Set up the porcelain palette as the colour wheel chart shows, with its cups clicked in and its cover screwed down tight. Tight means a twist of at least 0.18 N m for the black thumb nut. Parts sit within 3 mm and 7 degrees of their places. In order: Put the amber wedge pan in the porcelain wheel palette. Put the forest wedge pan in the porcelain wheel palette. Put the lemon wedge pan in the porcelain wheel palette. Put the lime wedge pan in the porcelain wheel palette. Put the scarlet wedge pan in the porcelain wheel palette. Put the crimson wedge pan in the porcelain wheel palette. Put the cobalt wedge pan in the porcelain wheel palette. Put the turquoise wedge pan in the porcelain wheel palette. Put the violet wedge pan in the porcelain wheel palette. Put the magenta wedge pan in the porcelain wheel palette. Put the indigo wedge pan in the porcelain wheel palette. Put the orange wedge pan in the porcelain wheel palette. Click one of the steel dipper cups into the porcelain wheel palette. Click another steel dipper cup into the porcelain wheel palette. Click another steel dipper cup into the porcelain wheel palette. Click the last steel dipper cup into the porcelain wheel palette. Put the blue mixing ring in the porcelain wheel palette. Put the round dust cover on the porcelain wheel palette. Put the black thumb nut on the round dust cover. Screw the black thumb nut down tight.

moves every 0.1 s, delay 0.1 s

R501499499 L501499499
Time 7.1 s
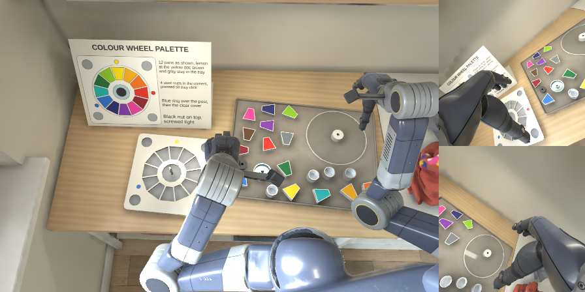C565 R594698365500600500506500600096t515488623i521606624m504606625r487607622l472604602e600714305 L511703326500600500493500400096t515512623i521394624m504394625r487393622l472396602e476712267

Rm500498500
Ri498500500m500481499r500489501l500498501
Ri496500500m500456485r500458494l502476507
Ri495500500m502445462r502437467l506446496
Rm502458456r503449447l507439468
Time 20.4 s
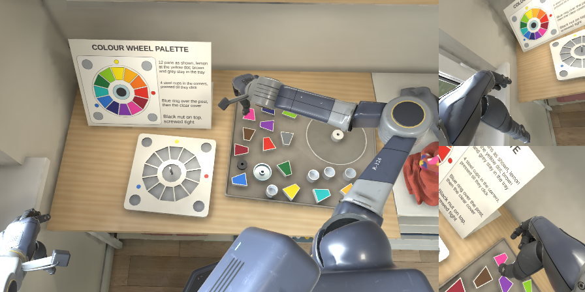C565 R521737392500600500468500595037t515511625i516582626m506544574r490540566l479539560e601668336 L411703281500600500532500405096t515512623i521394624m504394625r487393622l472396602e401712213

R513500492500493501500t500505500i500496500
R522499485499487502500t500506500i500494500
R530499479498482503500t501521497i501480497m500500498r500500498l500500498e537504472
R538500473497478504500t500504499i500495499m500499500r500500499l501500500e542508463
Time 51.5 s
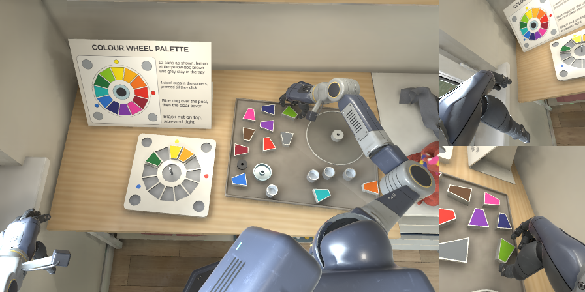C565 R566765401500600500422500563036t515512624i515582625m506543574r490540566l479539560e617708316 L411703281500600500532500405096t515512623i521394624m504394625r487393622l472396602e402713213

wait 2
R500501499
R501504499
R501507499
R500509499t500504500i500496500
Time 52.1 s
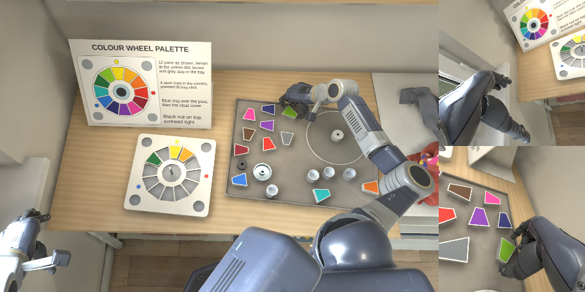C565 R566766401500600500422500563036t515512624i515582625m506543574r490540566l479539560e617708315 L411703281500600500532500405096t515512623i521394624m504394625r487393622l472396602e402713213

R500508499t500506500i500493500
R500505499t500505500i500495500m500500499l500500499
Rt500502500m499500500l501500500
R500500499t500504500i500495500
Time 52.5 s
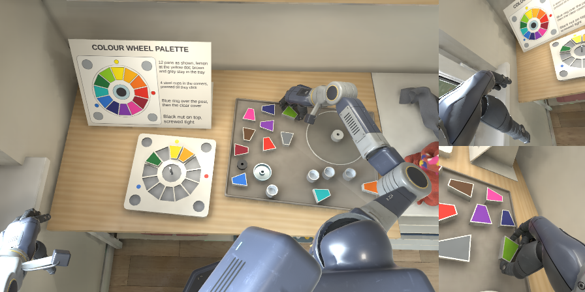C565 R566769401500600500422500563028t515517624i515576625m506543574r490540566l479539559e616710315 L411703281500600500532500405096t515512623i521394624m504394625r487393622l472396602e402713213

Rm500500501
Rt500504500i500498500
Rt500504499i500495499m501500500
Rt501510498i501490498m500500497r500501498l500500498
Rt501514497i502485497r500500497
Rm500500497l500500497
Rt501515497i502485497m500500497r500500497
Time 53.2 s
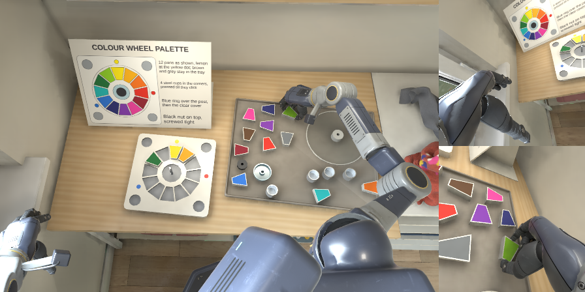C565 R566769401500600500422500563025t515519624i515574625m506543572r490540564l479539558e616710315 L411703281500600500532500405096t515512623i521394624m504394625r487393622l472396602e402713213

Rt501514498m500500497r500500497l501501497
Rm500500497r500500497
R500498499
R500491499m500500497r500501497l500500498
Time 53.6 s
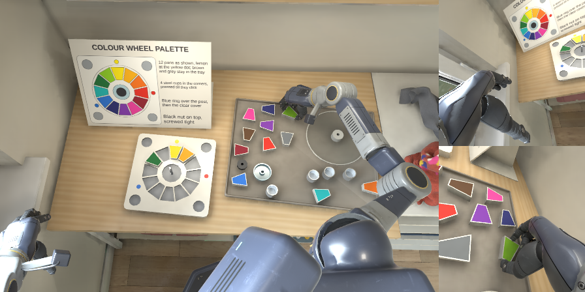C565 R566769401500600500422500563025t515519624i516574625m506543568r490540560l479540554e616710315 L411703281500600500532500405096t515512623i521394624m504394625r487393622l472396602e402713213

R501482499
R500477499e505487503
R497477498m500501497r499501498l500501498
R490484495500501500500
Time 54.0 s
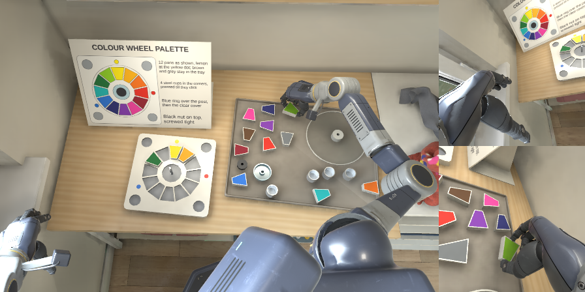C565 R565761401500600500422500563025t515519624i516574625m506544565r490541558l479540553e618706316 L411703281500600500532500405096t515512623i521394624m504394625r487393622l472396602e402713213

R480493492500502500500
R468499488500504500500m500501499r500501499l500501499
R456500484500506500500e496497506
R447499480500507500500e493495511
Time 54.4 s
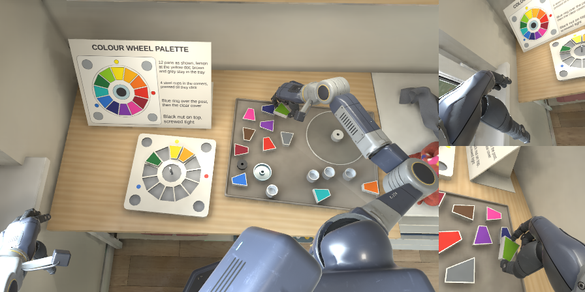C565 R555759397500600500425501566025t515519624i516574625m506545563r490542556l478542551e618705316 L411702281500600500532500405096t515512623i521394624m504394625r487393622l472396602e402713213

R441499478501507500500e487497516
R438499477501508501500e481500520
R438499477500508501500e474502523
R439500477500509500500e467505525
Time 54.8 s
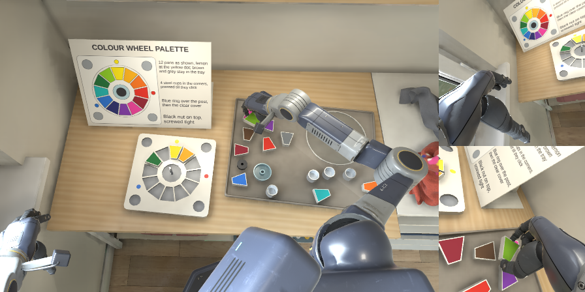C565 R526759387500600500434500575025t515519624i516574625m506545563r490542556l478542551e610704325 L411703281500600500533500405096t515512623i521394624m504394625r487393622l472396602e401713213

R439500477500509500500e461508525
R439499477500508501500e455509524
R439498477500508501500e449507522
R439499477500509500500e444505520
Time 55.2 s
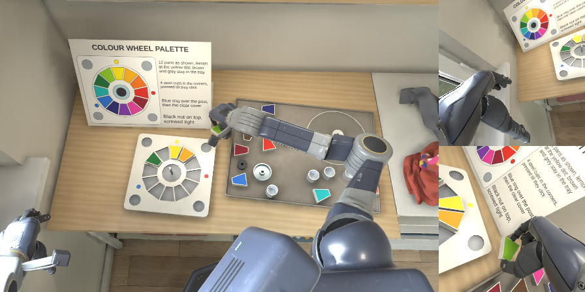C565 R502759378500600500442500582025t515519624i516574625m506545563r490542556l478542551e596707333 L411703281500600500532500405096t515512623i521394624m504394625r487393622l472396602e401713213

R439499477500509500500e440503517
R441500477500508500500e438501512
R443499479500507500500e439499506
R452499482501506501500e446498501
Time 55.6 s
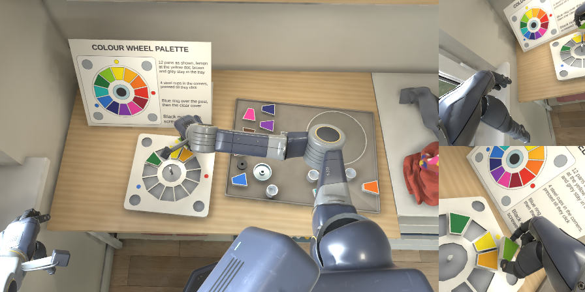C565 R473759367501600499454501589025t515519624i516574625m506545563r490542556l478542551e564708341 L411703281500600500532500405096t515512623i521394624m504394625r487393622l472396602e401713213

R462500485501505501500e457498498
R475504490500504500500
R486507494
R495510497
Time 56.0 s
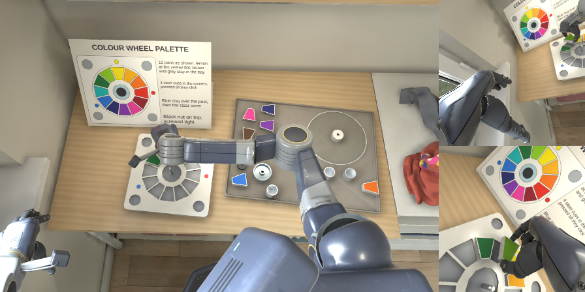C565 R460761363501600500460501591025t515519624i516574625m506545563r490542556l478542551e550708340 L411703281500600500533500405096t515512623i521394624m504394625r487393622l472396602e401713213

R500512499
R501509499500500501500
R501505499
hold
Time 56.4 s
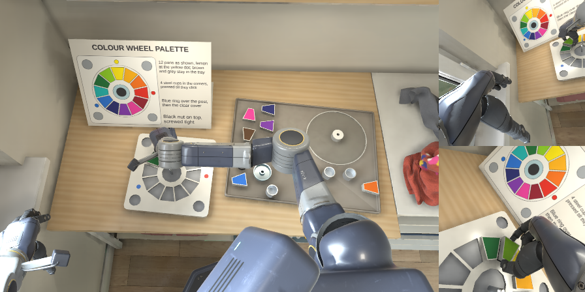C565 R460765363500600500460500592025t515519624i516574625m506545563r490542556l478542551e550710339 L411703281500600500532500405096t515512623i521394624m504394625r487393622l472396602e401713213

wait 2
R502500500
R502502500
R502504500
R502504500
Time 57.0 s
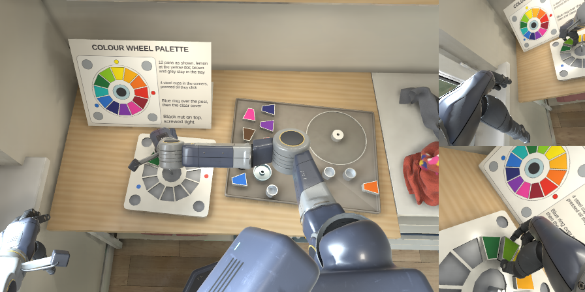C565 R460766363500600500460500592025t515519624i516574625m506545563r490542556l478542551e550710338 L411703281500600500532500405096t515512623i521394624m504394625r487393622l472396602e401713213

R501504499
R501504499
hold
hold
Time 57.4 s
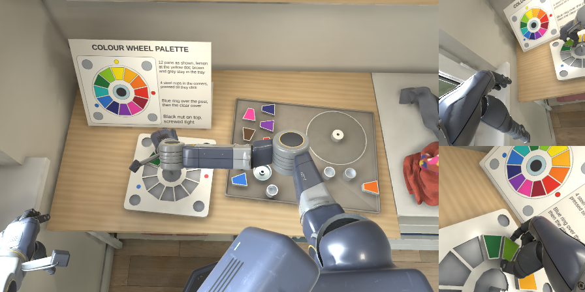C565 R460768363500600500460500592026t515519624i516574625m506545563r490542556l478542551e550711338 L411703281500600500532500405096t515512623i521394624m504394625r487393622l472396602e401713213

R501501499t502511498i501489498r500501500
R501502499t500504500i500496500
Rt500499500i500501500r500499500
R501501499t500498500i500502500r500499500
R502497499t500497500i500504500
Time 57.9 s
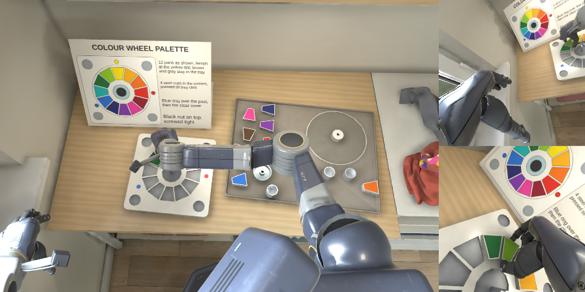C565 R460768363500600500460500592027t515518624i515575625m506545563r490542556l478542551e550711338 L411703281500600500532500405096t515512623i521394624m504394625r487393622l472396602e401713213

R502490499t500495500i500504500
R501483500t500495500i500505500m500499505r500500503l500498504e499490504
R502481500500501500500t500497500i500503500m500498507r500499503l500499503
R508486500m500499508r500499507l501498506
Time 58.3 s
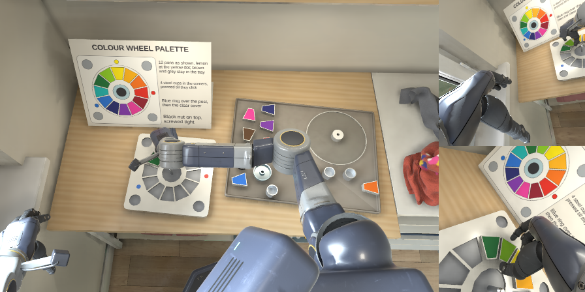C565 R460764363500600500460500592033t515514624i515579625m506545564r490542557l478541552e551710339 L411703281500600500532500405096t515512623i521394624m504394625r487393622l472396602e402713213

R516494501500501500500t500499500i500502500m500500506l500500503
R527498503500502500500m500500504l500500503
R537500503500502500500m500500503r500500502l500500502e532503502
R547500504500503500500r500500502e543504500
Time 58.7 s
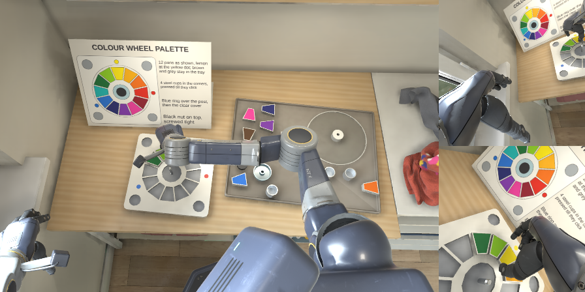C565 R468761364500600500462500593036t515512624i515582625m506543573r490541563l478540557e561710340 L411703281500600500532500405096t515512623i521394624m504394625r487393622l472396602e402713213

R555499506500504500500r500500502e550505496
R559499506500504500500l501500501e553505491
R561500506500504500500e554503486
R561500506500504499500e553502482
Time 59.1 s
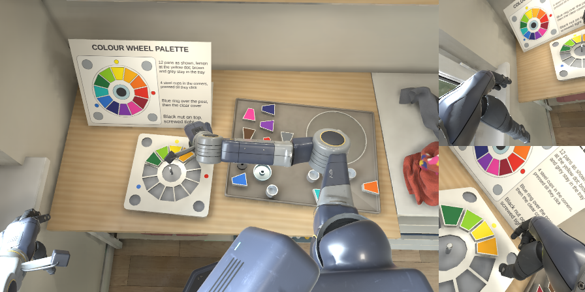C565 R492761366500600500467499594036t515512624i515582625m506544574r490541565l479540559e584712336 L411703281500600500532500405096t515512623i521394624m504394625r487393622l472396602e401713213

R560500506500504499500l500499501e551500478
R560500505499504500500e550498474
R560500506499504500500e548496470
R558503506500504499500e543495468
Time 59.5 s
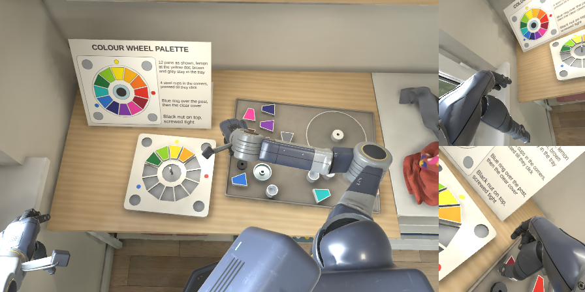C565 R515761369500600500472500596036t515512624i515582625m506544574r490541566l479539560e601712328 L411703281500600500532500405096t515512623i521394624m504394625r487393622l472396602e402713213

R554506505500503499500e537496467
R545508504500503500500e529496471
R535507503
R523505502500502500500
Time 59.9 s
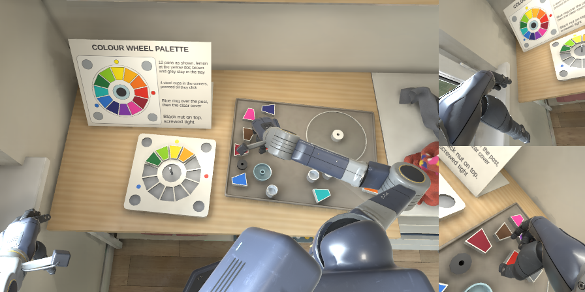C565 R540763371500600500478500597036t515512624i515582625m506544574r490541566l479539560e619709312 L411702281500600500532500405096t515512623i521394624m504394625r487393622l472396602e402713213

R514503501
R506501500
hold
hold
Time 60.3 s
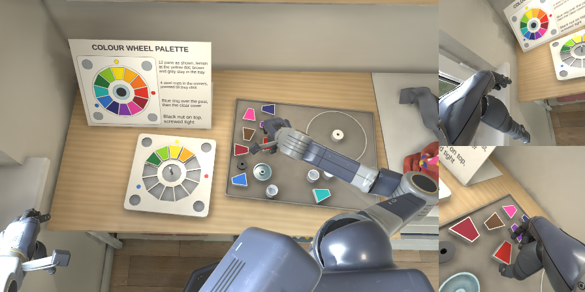C565 R545765372500600500479500598036t515512624i515582625m506544574r490541566l479539560e621709309 L411703281500600500532500405096t515512623i521394624m504394625r487393622l472396602e402713213

hold
R500501499
R500504499
R500507499
R500509500t500504500i500496500
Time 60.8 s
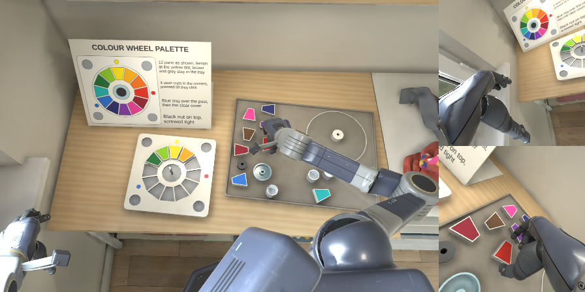C565 R545766372500600500479500598036t515512624i515582625m506544574r490541566l479539560e621710309 L411703281500600500532500405096t515512623i521394624m504394625r487393622l472396602e402713213

R500507500t500506500i500493500
R500505499t500505500i500495500l500500499
Rt500502500l500501500
Rt500504500i500495500
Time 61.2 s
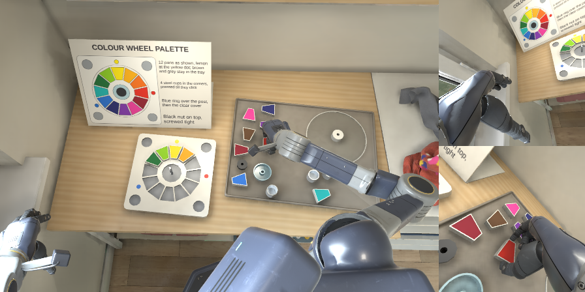C565 R545769372500600500479500598029t515517624i515577625m506544574r490541566l479539559e620712308 L411703281500600500532500405096t515512623i521394624m504394625r487393622l472396602e402713213

hold
Rt500504500i500499500
Rt500504499i500496499
Rt501510498i501491498m500500497r500500498l500500498
Rt501514497i502485497r500500497l501500497
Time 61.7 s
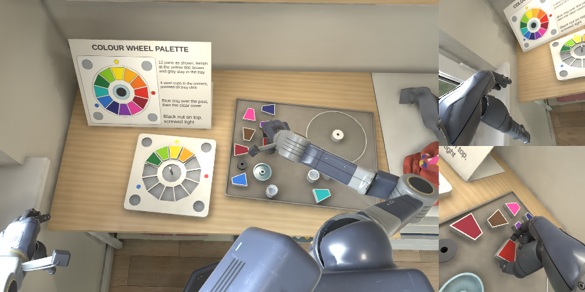C565 R545769372500600500479500598026t515518625i515575625m506544574r490541566l478540560e620712308 L411703281500600500532500405096t515512623i521394624m504394625r487393622l472396602e402713213

Rm500500497
Rt500514498m500500497r500500497l501501498
Rt501514498i501486498m500500497r500500497l500500498
Rm500500497l500500498
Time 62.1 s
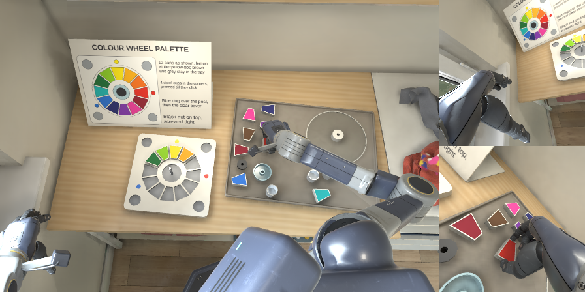C565 R545769372500600500479500598025t515519624i516574625m506544570r490541562l479540556e620712308 L411703281500600500532500405096t515512623i521394624m504394625r487393622l472396602e402713213

Rm500500497r500500497l500500498
R501495499
R501488499m500500497r500501497l500501498
R500481499e502488507
